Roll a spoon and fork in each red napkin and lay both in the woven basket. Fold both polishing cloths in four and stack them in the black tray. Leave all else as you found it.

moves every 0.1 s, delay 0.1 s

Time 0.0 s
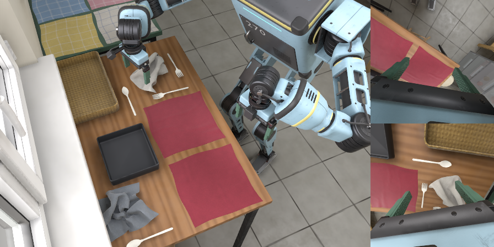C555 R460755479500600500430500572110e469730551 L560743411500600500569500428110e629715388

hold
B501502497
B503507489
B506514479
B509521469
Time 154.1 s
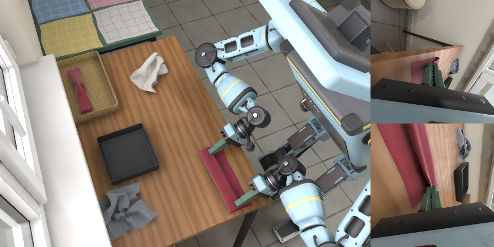C555 R529785410424557468447418478002e530746494 L549785362424557469447418478003e604740304

hold
hold
hold
hold
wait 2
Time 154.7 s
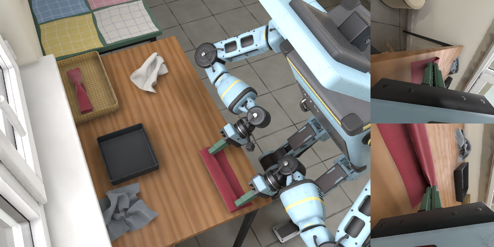C555 R529785410424557468447418478002e530746494 L549785362424557469447418478003e604740304

R500500500500500500510 L500500500500500500509
hold
hold
hold
hold
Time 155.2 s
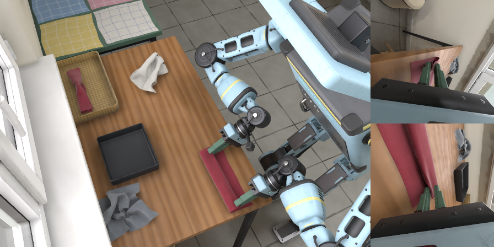C555 R529785410424557468447418478012e530746494 L549785362424557468447418478011e604740304

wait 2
R502499501501500498500 L502500501501500498500
R504498502502500496500 L505499502502500496503
R505496502502500495500 L506497502502500494500
R506495502503500493503 L506495502503500492500
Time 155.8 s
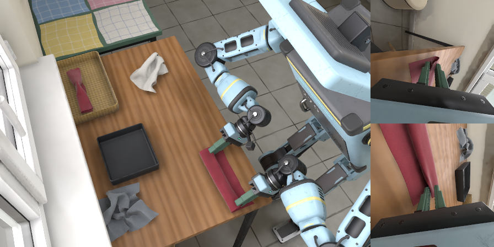C555 R530784411427561470444421476012e530745494 L550785363426560469444420477014e604740304

R504494502504500491500e494492499 L504493502504500491500
R503493501504500489504e493489499 L502493502505500489503
R500492500505500487500 L500492501505500487500
R499491499506500485500 L499490500506500485503
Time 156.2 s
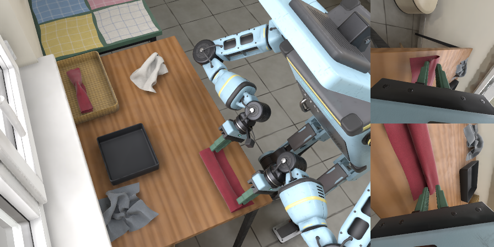C555 R531781411436572473433431472018e528743494 L551782363436572473433431472017e604737302

R498493499507500484500 L498492499507500484500
R497495499507500484503 L497495499507500484500
R495497498506500484500 L495498498507500484500
R493499497506500484500 L493499497506500484500
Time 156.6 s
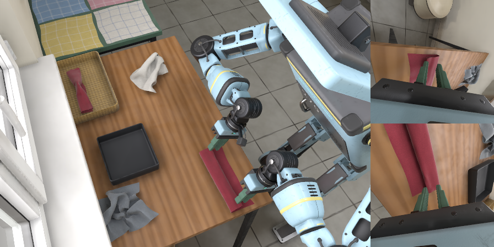C555 R530779411455587482419451466021e525738493 L550779363455587481419451466020e603732300

R489500496506500484500 L489499496506500484500
R487500494506499485500 L487500495507500485503e493490501
R488500494505499487500 L488499495506500488500
R491499496504500491503 L491499496504500491500
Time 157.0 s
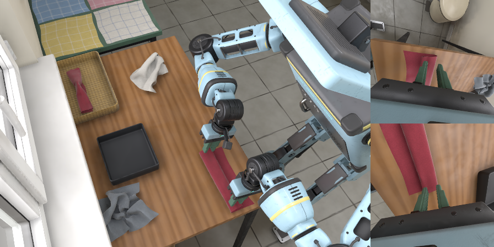C555 R525779409476597490411474462021e523735491 L546779361476597490411474463023e600728300

R495500498502500495500 L495500498502500495500
hold
R500500500
hold
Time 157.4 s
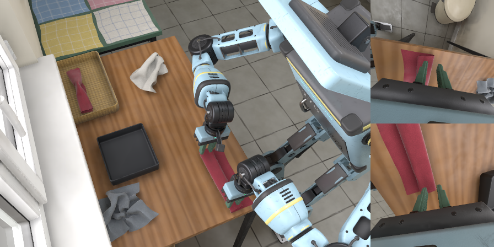C555 R524779408483598493410481462024e523734489 L544779360482598493409481462023e599727301

hold
hold
R498504499502500496500 L499503500502500496500
R496508498503500492500 L499507500503500492500
R495511497504501490500 L498511500504500490500
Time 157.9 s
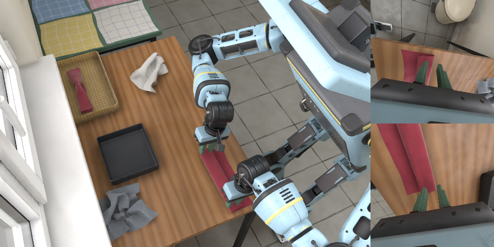C555 R523779408485599494409483461024e523734489 L544780360484599493409483462023e599727301

R496514498504500490500 L499514500505500490500
R498515499503500493500 L499515500504500493500
R499515499502500496500 L500514500502500496500
R500512500 L500512499500500498500
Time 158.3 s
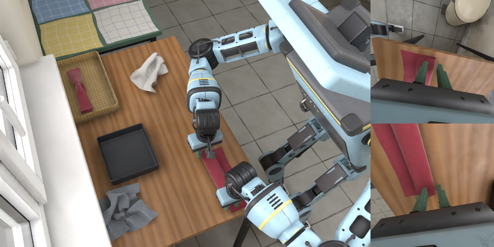C555 R522785407498600499408498461024e523736486 L543785360498600500408498462023e597730303

R500508500500500499500 L500509499500500499500
R500504500 L500505500
R500502500
hold
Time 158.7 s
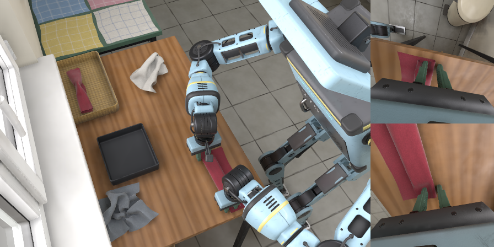C555 R522788407500600500408500461024e524737485 L543789360500600500408500462023e597731304

hold
hold
hold
R500502501500500500491 L500502500500500500492
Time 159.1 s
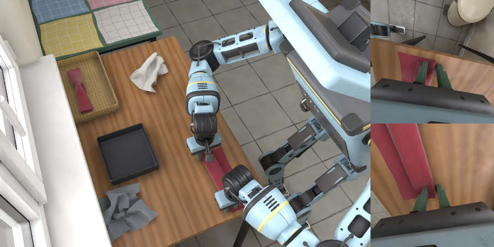C555 R522788407500600500408500461024e524737485 L543789360500600500408500462023e597731304

R501502501500500500485 L501502500500500500485
R501502501 L502502501
R501502501500500500495 L502502500500500500495
L502502500
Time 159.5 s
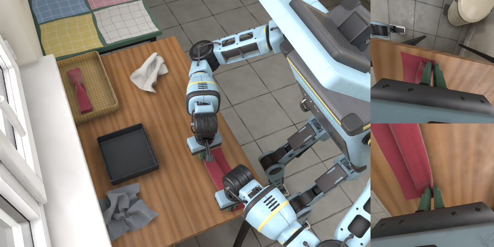C555 R522788407500600500408500461008e524737485 L543789360500600500408500462007e597731304

R502502502
hold
hold
R500502501
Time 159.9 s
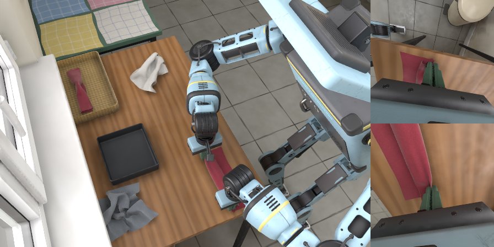C555 R523788407500600499408500461002e524737486 L544789360500600500408500462002e598731304

hold
hold
hold
hold
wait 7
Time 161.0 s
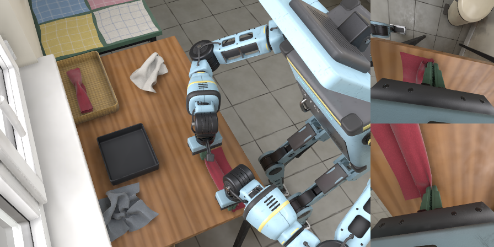C555 R523788407500600499408500461002e524737486 L544789360500600500408500462002e598731304

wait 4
R499500501500500502500 L499500499499499502500
R498498500499500504500 L497499498498499504500
R497496499498500507500 L495496497497500506500
R496493499497500509500 L494494497496500508500
R496491499496501511500e498494506 L494492497495500511500
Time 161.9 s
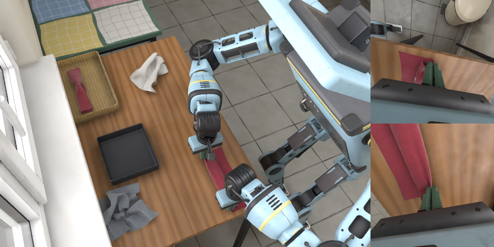C555 R522787407495600498408494461002e524737486 L543788360495600498408494461002e598731303

R496491498495500512500e498494507 L495491497495500512500
R496491498494500514500 L496491497494500514500
R496491499494500515500 L497492498493500515500
R498492500494500516500 L498493499493500516500e504498496
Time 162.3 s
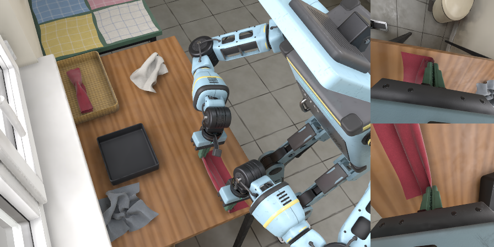C555 R520784406477597490411475462002e523735489 L540784358477597490411475462002e600730302

R500494501494500516500 L500494500493500516500
R502495501493500516500 L502495500493500516500
R503496501493500516500 L503496501493500516500
R504498502494500516500 L503498501493500516500
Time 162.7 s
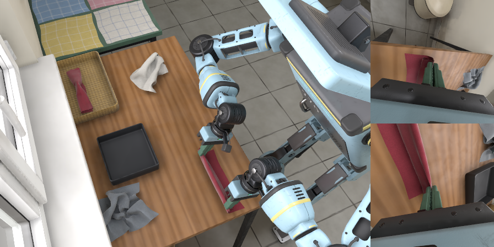C555 R520780406455587481420451466002e524736492 L540781358455587481420451466002e601730300

R504500502494500517500 L505500502493500516500
R505502502493500516500 L505502502494500516500
R505503502494501515500e505509500 L505502502494500515500
R505503502494501514500 L505503502494500514500
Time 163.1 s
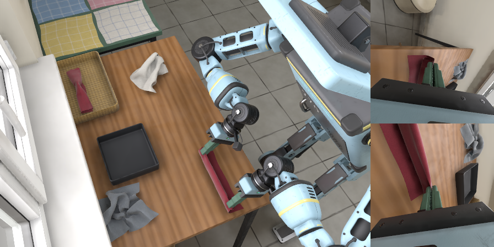C555 R522780407436572473434430472002e527740494 L542781359436572473434430472002e603735301

R504503502495500512500 L504504501494500512500
R504504502496500510500 L504504501495500510500
R504503502497500508500 L504503502497500508500e500506504
R505503502 L505503502
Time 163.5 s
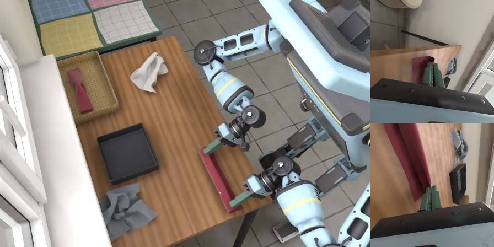C555 R524781408424557468448418478002e529744494 L544782360424557468448418478002e605740303

R506502503500500502500 L506502502
R507502503 L507502503
R507502503 L507502503
R507502503500500499500 L507502503
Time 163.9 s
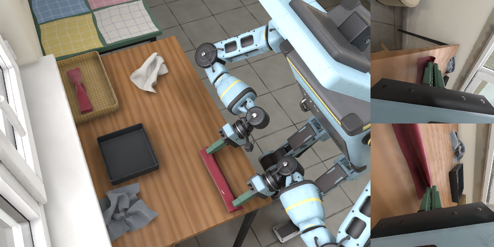C555 R527782409422553467451415479002e530746494 L546783361422553468451415479002e605741304

R507502503 L508503503500500499500
R507503504501500498500 L508503503
R507503503 L506502502500500498500
R506503503501500498500 L506503502501500498500
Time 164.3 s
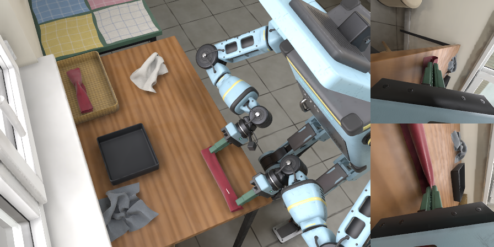C555 R530783410423554467450416479002e531747494 L550784363422554468450416479002e606743305

R505503502501500498500 L506503502501500498500
R504502502501501498500 L505503501501500498500
R503502501 L503502501
hold
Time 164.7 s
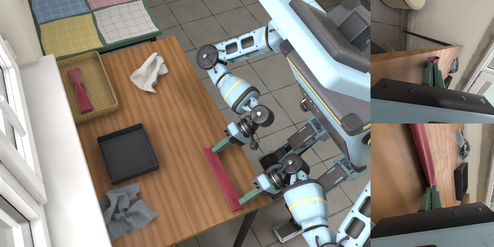C555 R532784411424557468448418478002e532748494 L552785363424557469448418478002e606744305

hold
hold
R500500501500500500510 L500500500500500500514
L500500500500500500510
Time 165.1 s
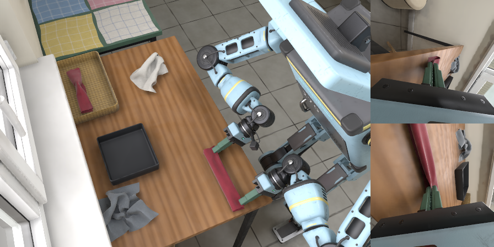C555 R532785411424557469447418478002e532749494 L552785364424557469447418478002e606744305

R500500500
hold
hold
hold
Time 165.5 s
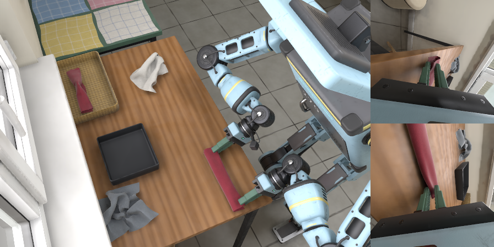C555 R532785411424557469447418478012e532749494 L552785364424557469447418478012e606744305

hold
hold
hold
hold
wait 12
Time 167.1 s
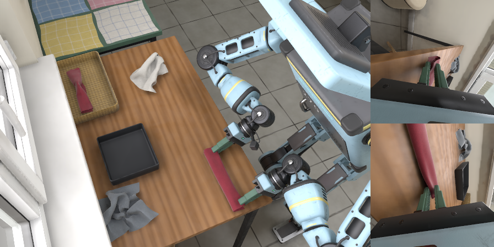C555 R532785411424557469447418478012e532749494 L552785364424557469447418478012e606744305

hold
hold
hold
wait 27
R502498501501500498500 L502499501501500498500
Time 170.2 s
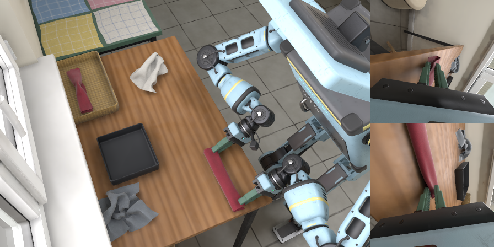C555 R532785411424557469447418478012e532749494 L552785364424557469447418478012e606744305

R505497502501500496500 L505498502501500496500
R506495502502500495500 L506496502502500495500
R506494502503500493507e495494497 L506494502503500493503
R504493501504499490500 L505492499504499490500e497490495
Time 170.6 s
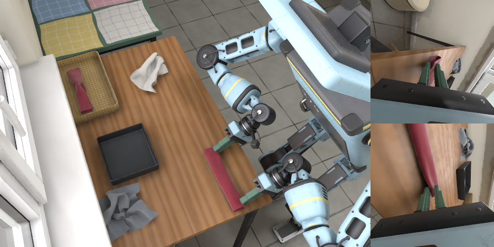C555 R534784412427561470443421477012e532748494 L554784364427561470443421477012e606743304

R502492499505500488517 L503490497505500488503
R501491496506500486500 L501485491506500486500
R502491493507500484509 L502483485507500484500
R503492489507500483500 L502481480507500483500
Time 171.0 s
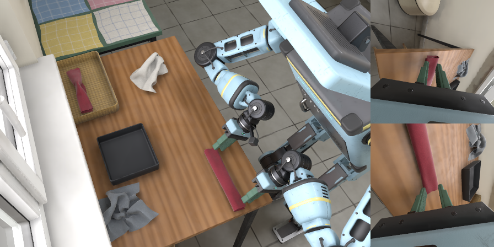C555 R535780412439575475431434471030e529745493 L555780363439575474431434471018e606738301

R504495485507500483509 L502482478506500484505
R504497477507500483500 L501481474506500485500
R505497470506500484509e493491465 L500482470506500485500
R507497465506500484500e490481461 L499482467507500485500
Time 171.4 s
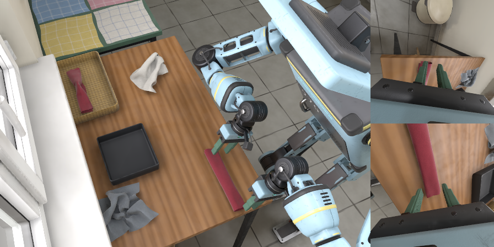C555 R537778405460590484417457465048e527743484 L556772353458589482418455466023e612727293

R506498465506500484506e493481462 L498483468507500486500
R505500470506500484500e496485468 L497483472506500488500
R504501477505500485500e497486476 L497485476505500489503
R502503483504500488500 L496487479504500490500
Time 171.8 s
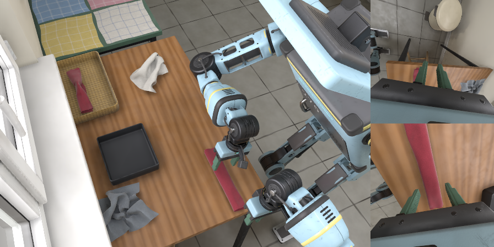C555 R539777391482598493409481462063e524736468 L555765339477597491410476463023e619718287

R501505487504500490503 L495488482503500492500
R501507491503499492500 L496491486502500494500
R500506495502500495500 L496494491501500496500
R500503498501500497500 L498497496
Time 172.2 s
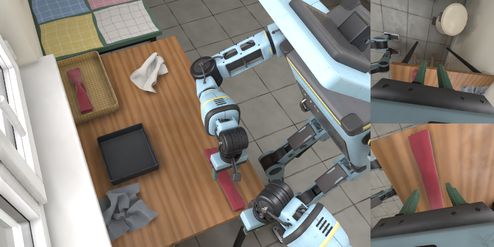C555 R540779385498600499408498461066e525734461 L554760331490599496408489462026e620714286

L500499499500500499500
R500500500
hold
R500501500500500501497
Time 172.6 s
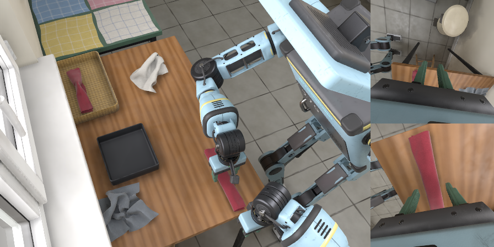C555 R540780385501600500408501461066e525735461 L553759330492600497408491462026e619714286

R500505500500500501497
R500509500500500500500
R500514500
R500517501500500500497
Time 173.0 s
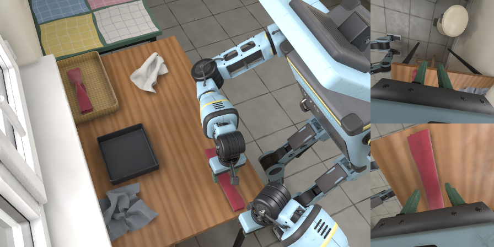C555 R540783384500600500408500461063e525736461 L553759330492600497408491462026e619714286

R500516501
R500512500
R500507500
hold
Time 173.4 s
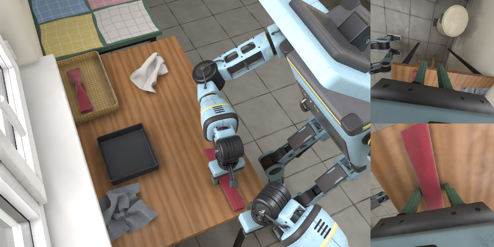C555 R540789385500600500408500461060e527739462 L553759330492600497408491462026e619714286

hold
R500500500500500500497
hold
R500500500500500500497
hold
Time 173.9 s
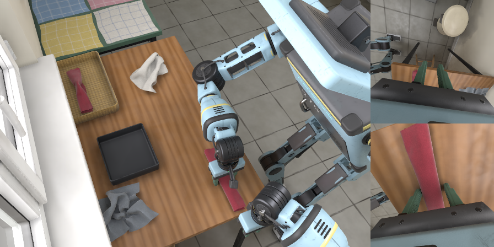C555 R540789385500600500408500461057e527739462 L553759330492600497408491462026e619714286

R500500500500500500497
hold
R500500500500500500497
hold
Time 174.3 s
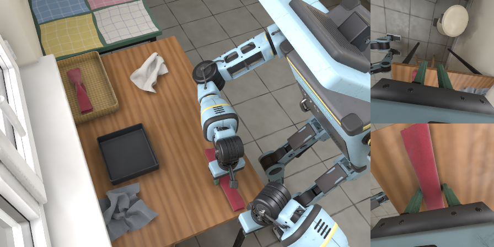C555 R540789385500600500408500461051e527739462 L553759330492600497408491462026e619714286

R500500500500500500497
hold
R500500500500500500497
hold
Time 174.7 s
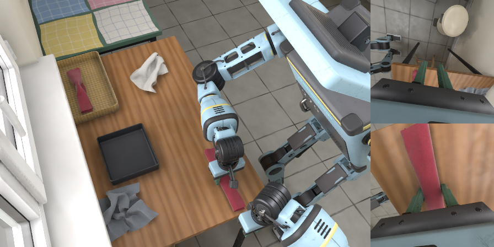C555 R540789385500600500408500461045e527739462 L553759330492600497408491462026e619714286

R500500500500500500497
hold
R500500500500500500497
hold
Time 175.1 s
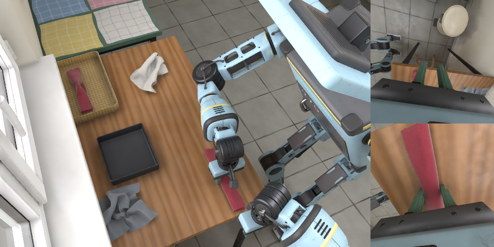C555 R540789385500600500408500461039e527739462 L553759330492600497408491462026e619714286

R500500500500500500497
hold
R500500500500500500497
hold
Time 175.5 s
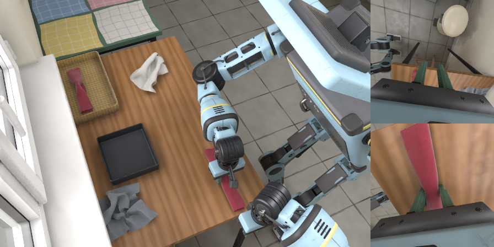C555 R540789385500600500408500461033e527739462 L553759330492600497408491462026e619714286

R500500500500500500497
hold
R500500500500500500497
hold
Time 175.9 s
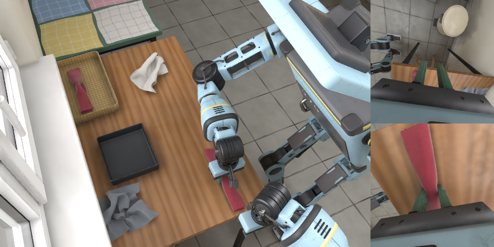C555 R540789385500600500408500461027e527739462 L553759330492600497408491462026e619714286

R500500500500500500497
hold
R500500500500500500497
hold
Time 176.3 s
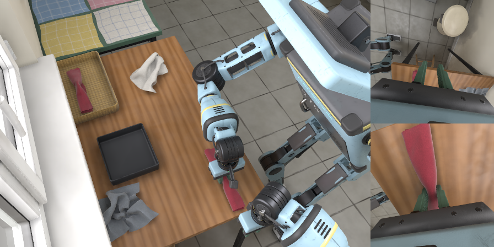C555 R540789385500600500408500461021e527739462 L553759330492600497408491462026e619714286

R500500500500500500497
hold
R500500500500500500497
hold
